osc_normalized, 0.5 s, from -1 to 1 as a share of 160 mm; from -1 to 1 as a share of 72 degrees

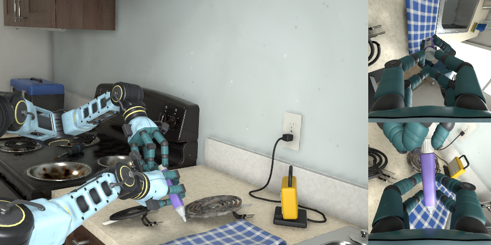R 506 241 132, 40 85 -35, 79 -13 59, 16, tips 19 -17 130, 19 15 130, -19 17 131, -19 -16 130. L 456 268 185, 49 -52 -70, 56 -44 71, 12, tips 19 14 130, 19 -14 131, -19 -5 130, -19 5 130. Camera 688 -821 514, -15 97 -19, 99 16 4

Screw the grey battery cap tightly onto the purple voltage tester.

[0.000, 0.000, 0.000, 0.000, 0.000, 0.000, 0.97, -0.006, 0.000, 0.006, 0.006, 0.006, 0.006, 0.013, 0.000, -0.006, 0.006, 0.001, -0.001, -0.011, 0.063, -0.056, 0.280, -0.295, -0.405, 1.00, 0.000, 0.000, 0.000, 0.000, 0.000, 0.000, 0.000, 0.000, 0.000, 0.000, 0.000, 0.000]
